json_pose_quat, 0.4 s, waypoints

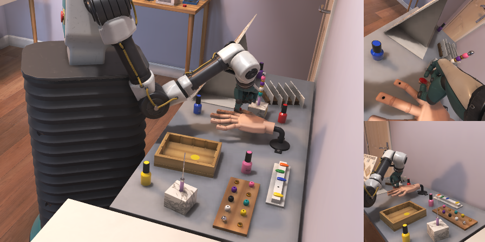R 486 -157 60, -5 -6 -100, 60 79 -8, 11, tips 18 28 107, 18 64 108, 6 44 64, -9 41 58, -21 41 52. Camera -131 -1349 761, 28 82 -50, 96 -28 7
{"arm": {"position": [0.486, -0.157, 0.060], "rotation": [0.015, -0.319, -0.947, 0.037], "gripper": 0.011, "thumb": [0.018, 0.028, 0.107], "index": [0.018, 0.064, 0.108], "middle": [0.006, 0.044, 0.064], "ring": [-0.009, 0.041, 0.058], "little": [-0.021, 0.041, 0.052]}}

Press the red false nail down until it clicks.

{"arm": {"position": [0.485, -0.166, 0.074], "rotation": [0.022, -0.318, -0.945, 0.070], "index": [0.017, 0.065, 0.108], "middle": [0.006, 0.044, 0.071], "ring": [-0.009, 0.040, 0.062], "little": [-0.021, 0.039, 0.056]}}
